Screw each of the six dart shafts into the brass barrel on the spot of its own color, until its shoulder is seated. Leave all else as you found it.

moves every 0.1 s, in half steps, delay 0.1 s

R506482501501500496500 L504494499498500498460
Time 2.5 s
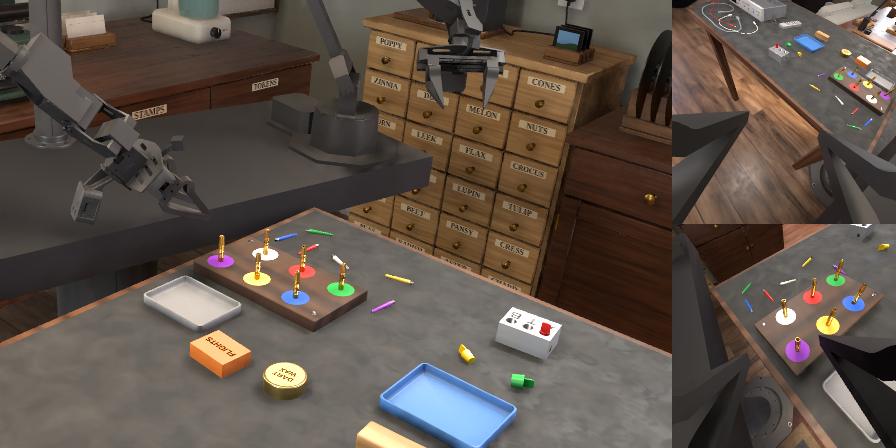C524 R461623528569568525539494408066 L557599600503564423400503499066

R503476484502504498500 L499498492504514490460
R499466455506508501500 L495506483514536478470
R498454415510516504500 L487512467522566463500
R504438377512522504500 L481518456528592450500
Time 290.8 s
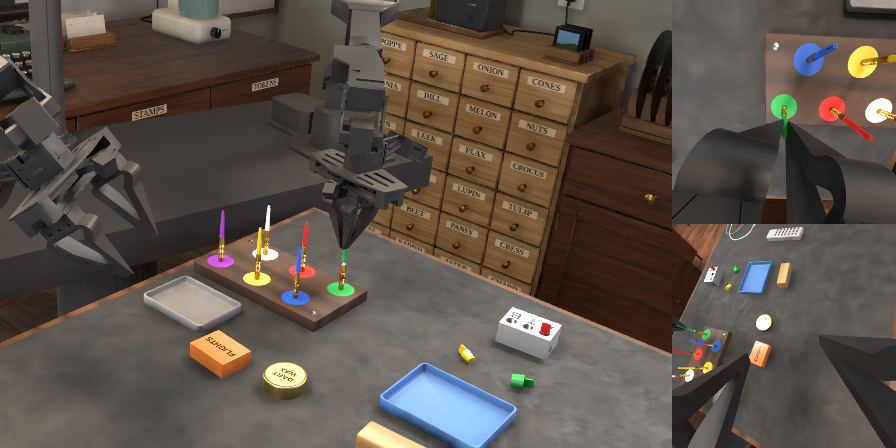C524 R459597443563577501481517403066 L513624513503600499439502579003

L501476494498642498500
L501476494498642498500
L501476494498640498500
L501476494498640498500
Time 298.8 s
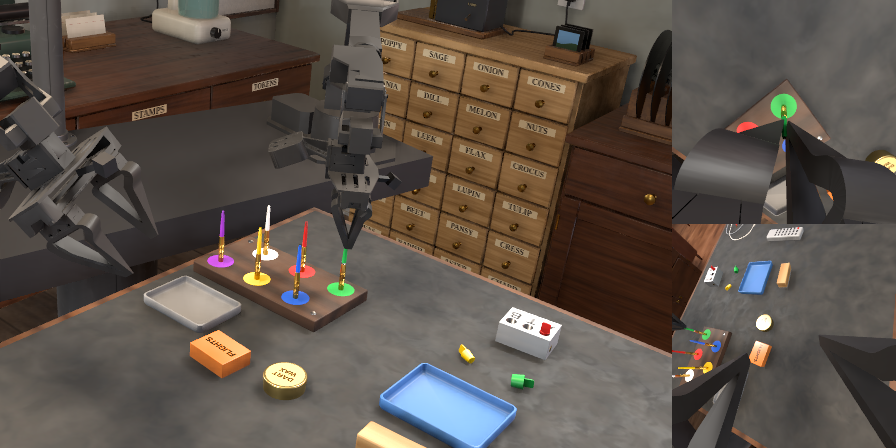C524 R459597443563578501481517403066 L512624513503600499495499400003

L503476494498642498500
L503476494498642498500
L503476494498640498500
L501476494498634498500
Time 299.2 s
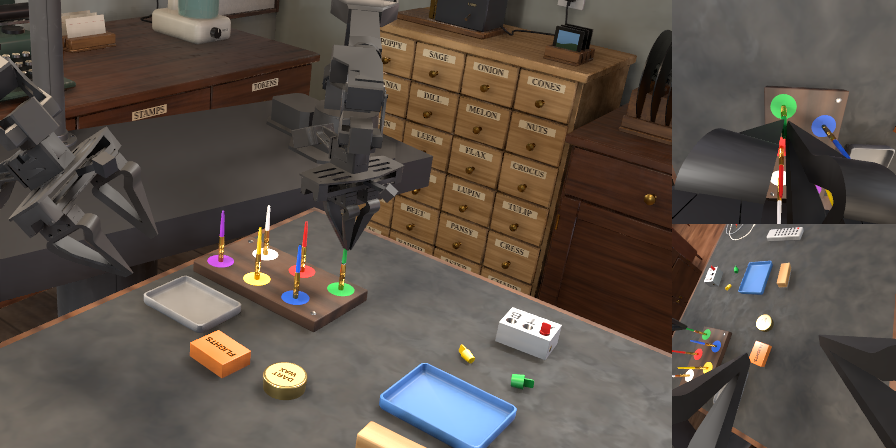C524 R459597443563578501481517403066 L512624513503600499421502439003

L501474494496594497500
L501474494496540499510
L501476494494468501500
L501476494491410503500
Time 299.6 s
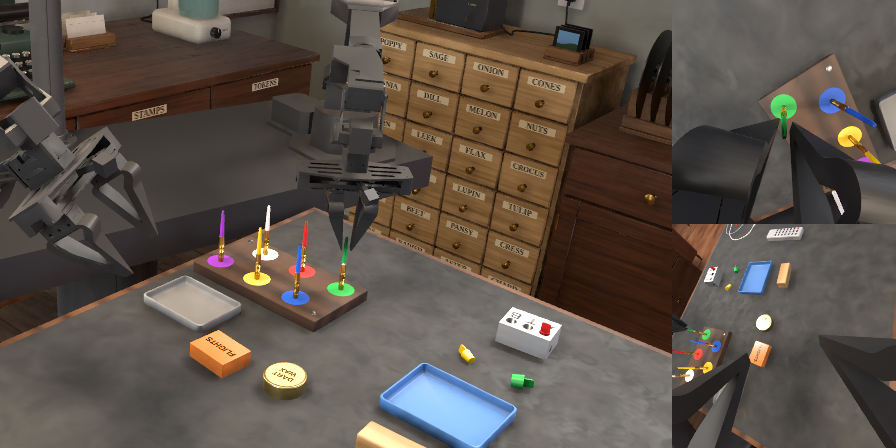C524 R459597443563577501481517403066 L512624513503600499402503483013

L501476494489374502500
L503476494489360502500
L503476494489358502500
L501476494489358502500
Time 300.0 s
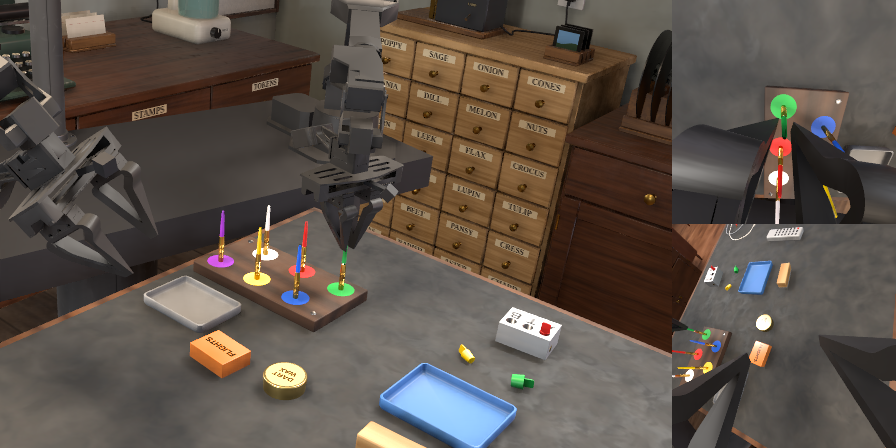C524 R459597443563578501481517403066 L512624513503600499437501422013

L501476494489358502500
L501476494489358504500
L501476494489358504500
L501476494489358504500
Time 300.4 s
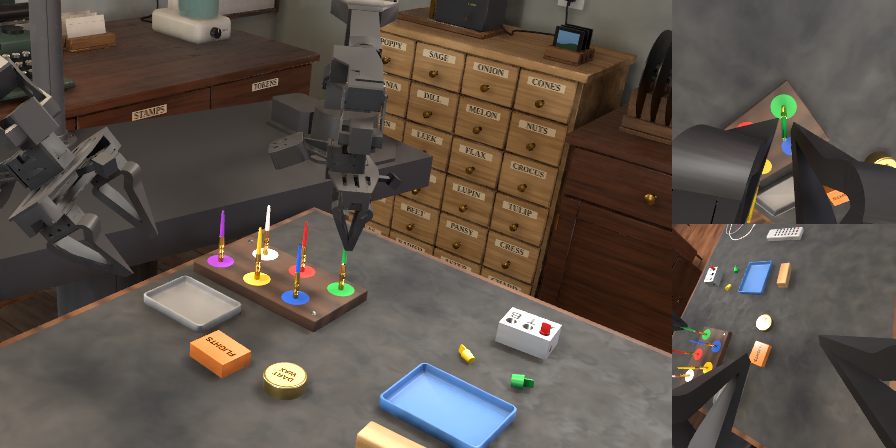C524 R459597443563578501481517403066 L513624513503600499518498402013

L501474496491358505500
L501474496491358505500
L501474496491358503500
L503474494491358503500
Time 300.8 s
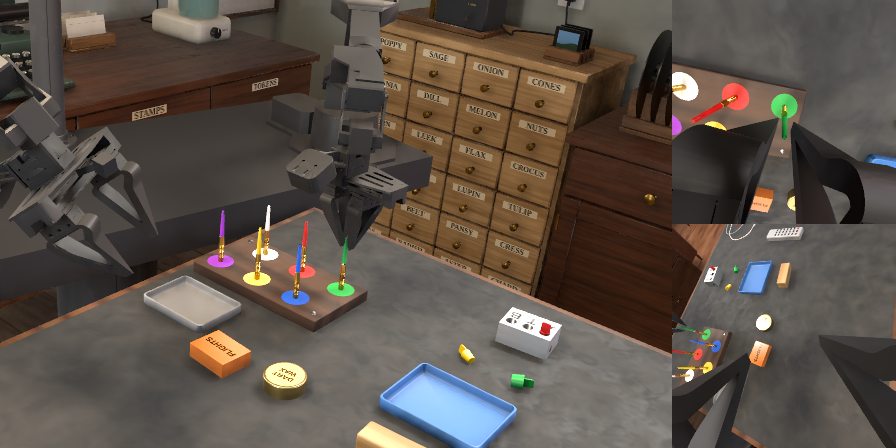C524 R459597443563578501481517403066 L512624513503600499586497449013

L503476494489358502500
L503476492489358502500
L503476492489358502500
L503476492489358502500
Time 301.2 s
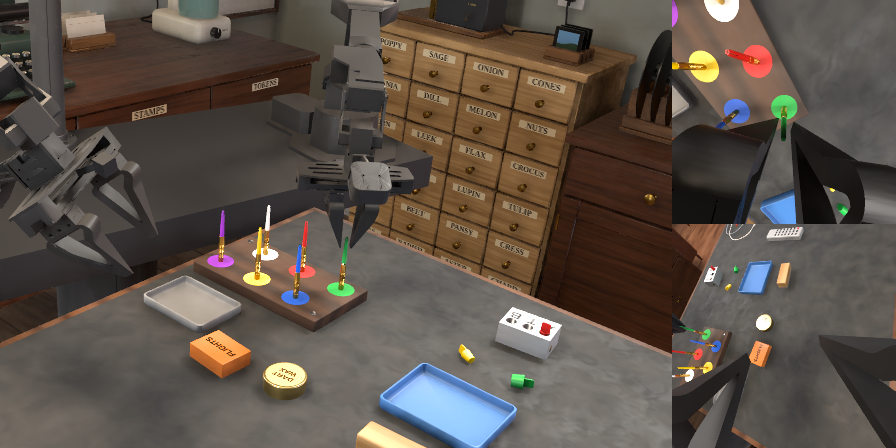C524 R459597443563577501481517403066 L512624513503600499595497531013

L503476492489358502500
L503476492489358502500
L501476494489358502500
L501476494489358502500
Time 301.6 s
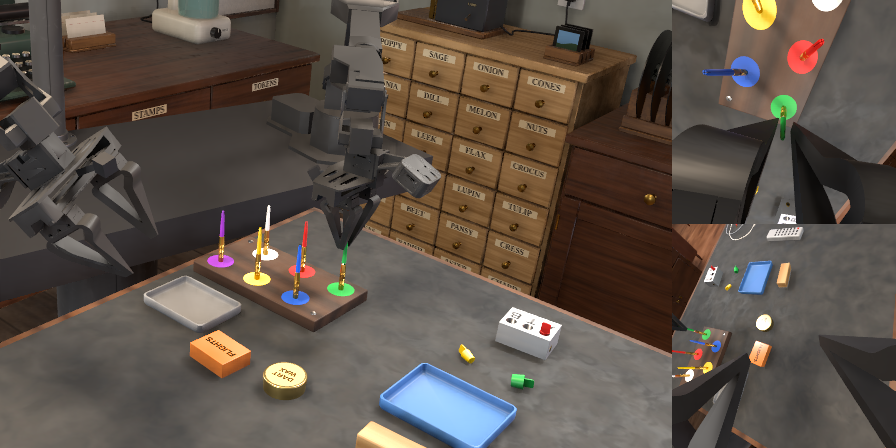C524 R459597443563578501481517403066 L512624513503600499539499592013

L501476494489358502500
L501476494489358502500
L501476494489358502500
L501476494489360502500
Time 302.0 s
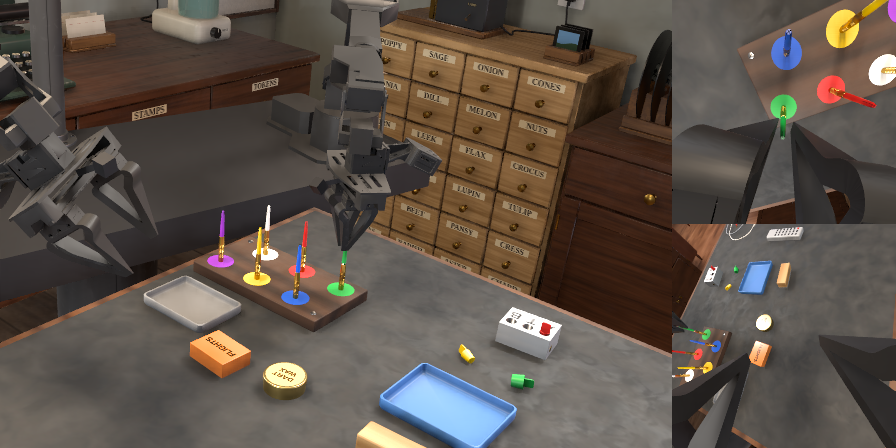C524 R459597443563577501481517403066 L512624513503600499456502590013

L501474494489360502500
L503474492489368502500
L503474492491406503500
L503474492492450501500
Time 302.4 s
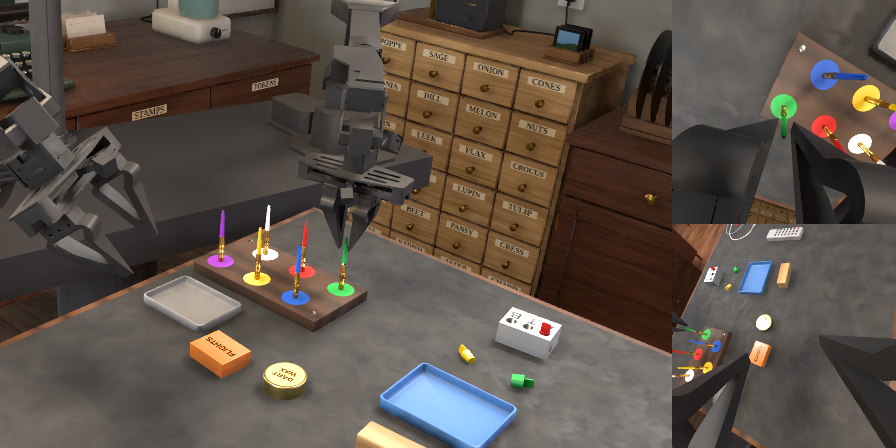C524 R459597443563578501481517403066 L512624513503600499404503529013

hold
hold
L501474492496546499487
L501474492496594497500
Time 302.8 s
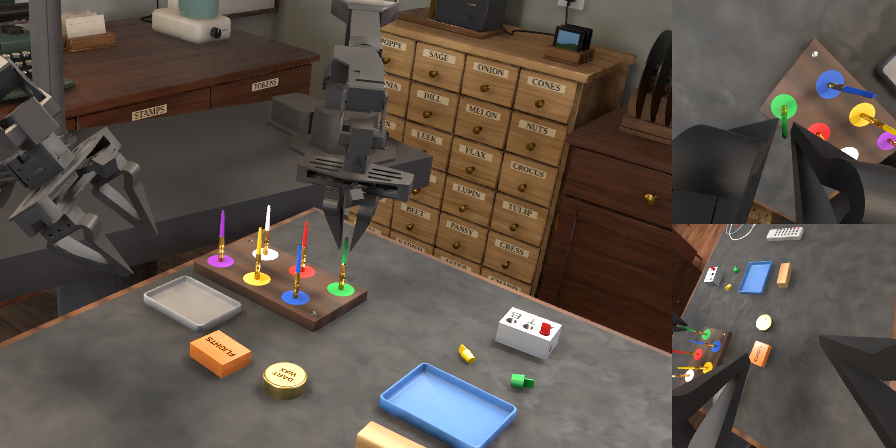C524 R459597443563578501481517403066 L513624513503600499402503517012

L501474492498632498500
L501474492498640498500
L501474492498640498500
L501474492498640498500
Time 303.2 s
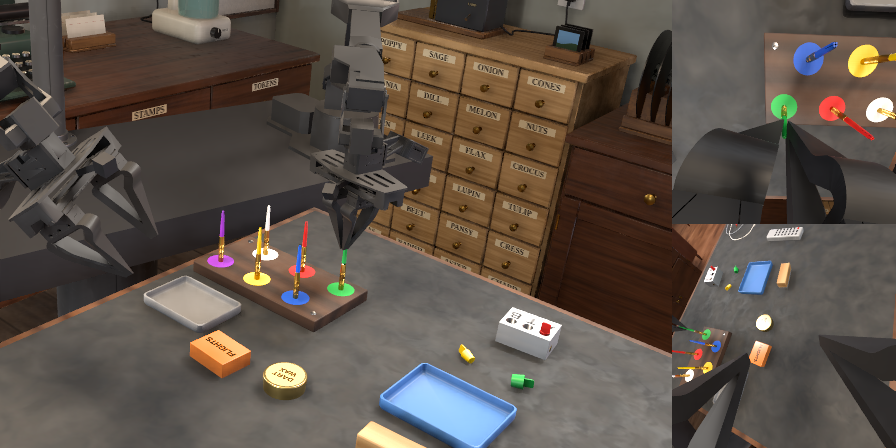C524 R459597443563578501481517403066 L513624513503600499440502580004

L501474492498640498500
L501474492498642498500
L501474492498642498500
L501474492498642498500
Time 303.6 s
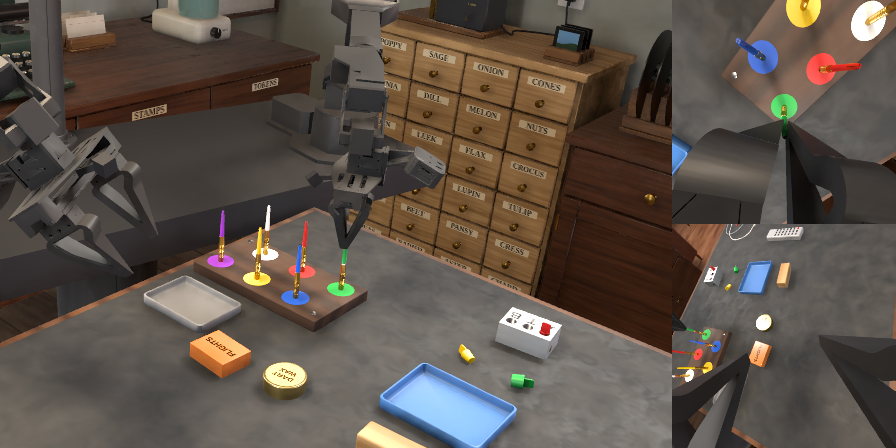C524 R459597443563578501481517403066 L513624513503600499520500598004

L501474494498640498500
L501474494498640498500
L501474494498640498500
L501474494499642496500
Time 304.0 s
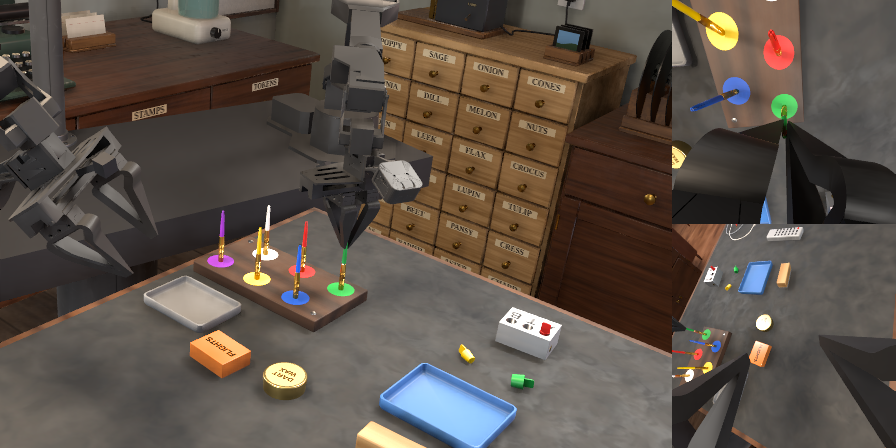C524 R459597443563577501481517403066 L513624513503600499587498549004

L501474494499642496500
L501474494499642496500
L501474494499642496500
L503474494499642496500
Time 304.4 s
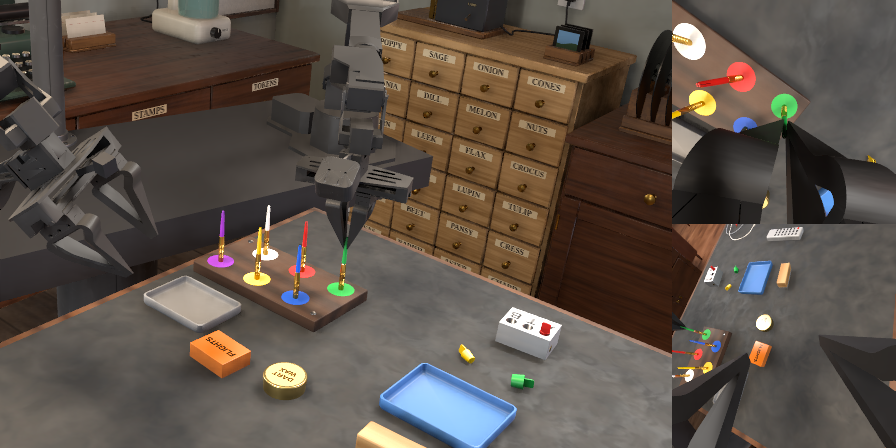C524 R459597443563578501481517403066 L512624513503600499594497467004

L503474494499642496500
L503474494498642498500
L503474494498640498500
L503474492498640498500
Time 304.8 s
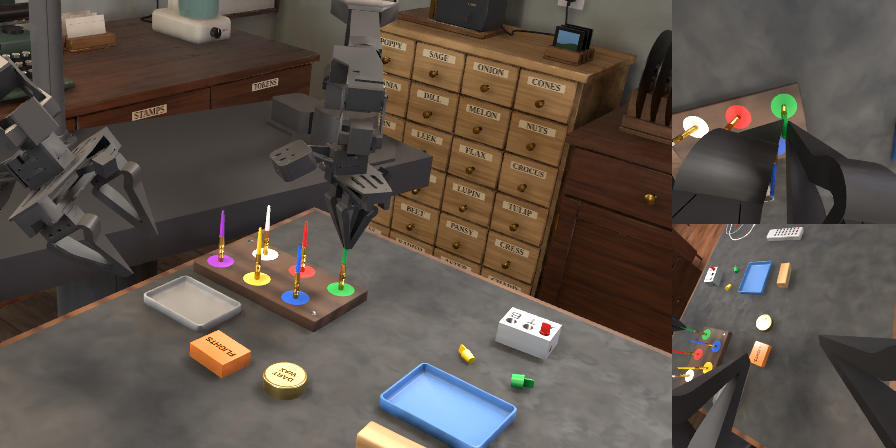C524 R459597443563578501481517403066 L512624513503600499536498407004

L503474494499640496500
L503472494499640496500
L503474494499640496500
L503474492498642498500
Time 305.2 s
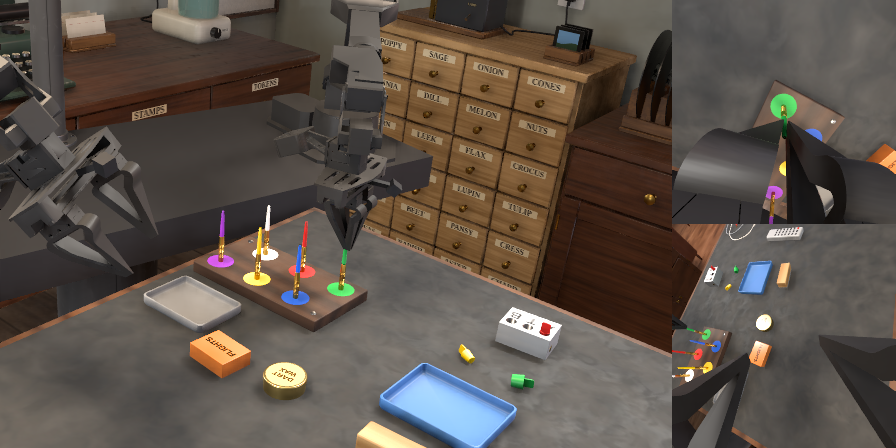C524 R459597443563578501481517403066 L512624513503600499454501411004

L503474492498642498500
L503472492498634498500
L501472492496594497500
L501472492494540499510
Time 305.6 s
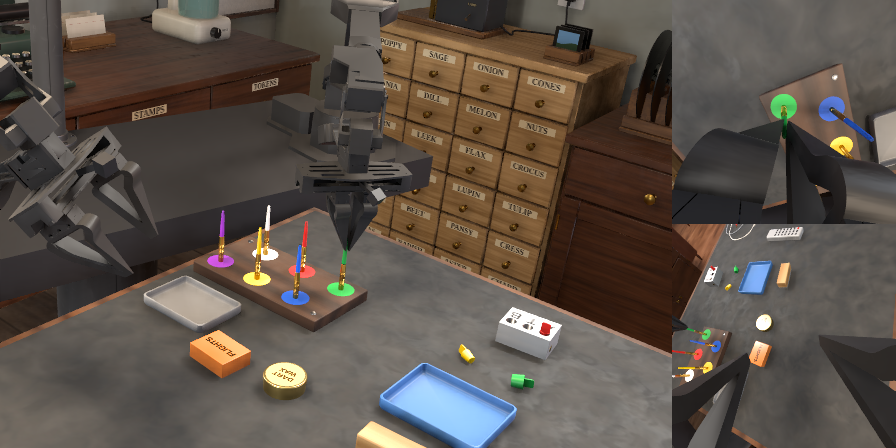C524 R459597443563577501481517403066 L512624513503600499403503474004

L501474492492468501500
L501474492491410503500
L501474492489372502500
L501474492489360502500
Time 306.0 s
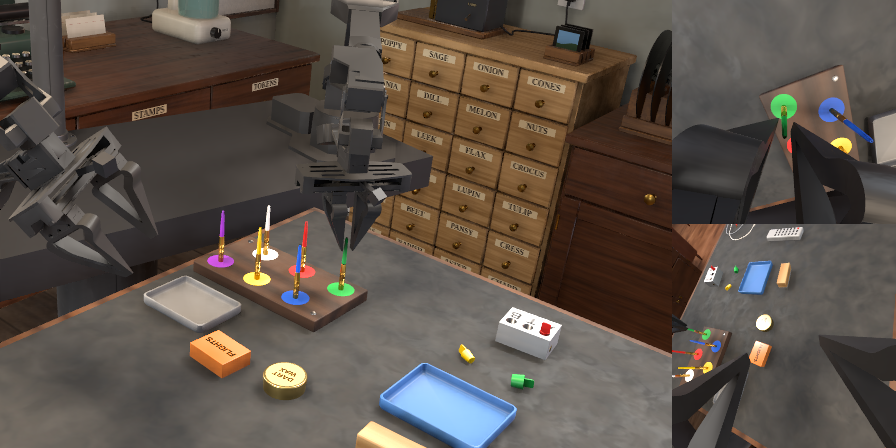C524 R459597443563578501481517403066 L512624513503600499411502455014

L501474492489358502500
L501474492489360502500
L501474492489358502500
L501474492489358502500
